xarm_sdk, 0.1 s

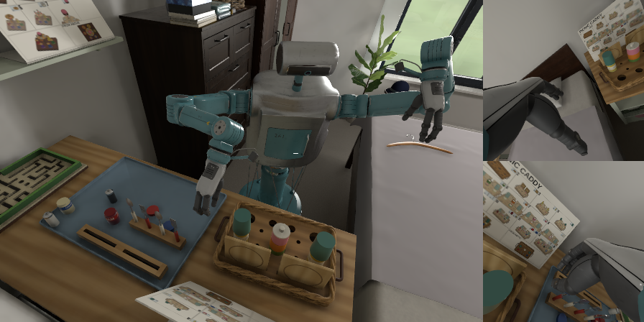R 654 -295 229, 9 -4 -100, 89 -45 10, 21, tips 15 29 125, 21 65 125, 4 64 125. L 431 321 393, 0 0 -100, -100 0 0, 96, tips 15 12 123, 21 -106 124, 4 -106 125. Base. Camera 1072 -215 778, -75 0 -66, -3 100 4
right.set_servo_cartesian([653.5, -295.4, 229.4, 174.5, -0.3, 63.0])
right.set_gripper_position(185)
right.move_thumb(15.2, 28.6, 124.6)
right.move_index(20.8, 64.5, 125.3)
right.move_middle(4.3, 64.4, 125.3)
left.set_servo_cartesian([431.4, 320.6, 393.4, 179.8, 0.0, -89.9])
left.set_gripper_position(850)
left.move_thumb(15.2, 12.0, 123.1)
left.move_index(21.2, -105.7, 124.2)
left.move_middle(4.1, -106.2, 125.3)
base.move(0.0, 0.0, 0.0)

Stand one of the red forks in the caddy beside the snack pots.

right.set_servo_cartesian([652.1, -346.4, 230.3, 173.3, 0.0, 65.5])
right.set_gripper_position(188)
right.move_thumb(15.2, 28.3, 123.9)
right.move_index(20.8, 64.6, 125.2)
right.move_middle(4.3, 63.9, 124.9)
left.set_servo_cartesian([431.4, 320.6, 393.8, 179.8, 0.0, -89.9])
base.move(0.2, 0.0, 0.0)
